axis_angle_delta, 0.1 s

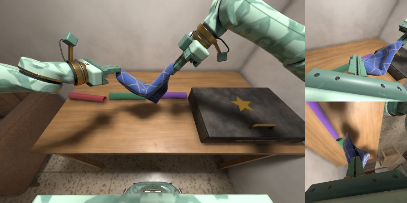R 503 -76 311, 3 54 -84, -100 6 0, 2. L 521 140 306, 74 -57 -37, -62 -79 -1, 2. Base. Head 0 50. Camera 168 0 529, 64 0 -77, 0 -100 0

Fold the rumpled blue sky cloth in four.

right position: -0.1 0.1 2.5; rotation: -0.71 0.02 0.71 2.1; gripper: 0.0
left position: -0.2 1.3 -2.7; rotation: -0.17 0.01 -0.99 3.0; gripper: 0.0
base: 0.0 0.0 0.0
head: -0.1 0.0
